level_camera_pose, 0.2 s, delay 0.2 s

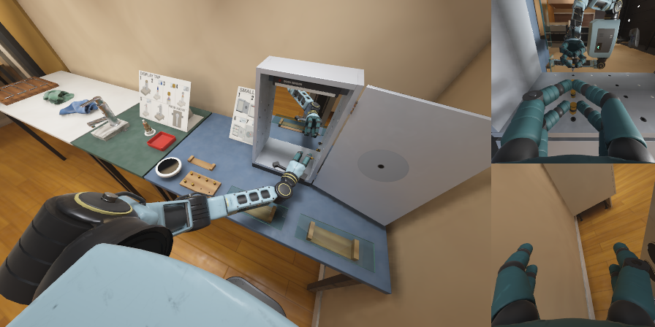R 143 862 -308, -25 40 -88, -77 46 43, 112, tips 19 -66 131, 19 66 131, -19 66 131, -19 -66 131. L 252 514 482, 58 0 82, 0 -100 0, 0, tips 19 5 130, 19 -8 131, -19 -11 132, -19 13 131. Base. Camera 1478, 0 76 65, 100 0 0
R536716173475540412423546543112t500500500i500500500m500500500r500500500 L563628370558500582500400500000t500500500i500500500m500500500r500500500 B500500500

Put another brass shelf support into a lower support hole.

L565628369t500498500i500504498m500507497r500494498
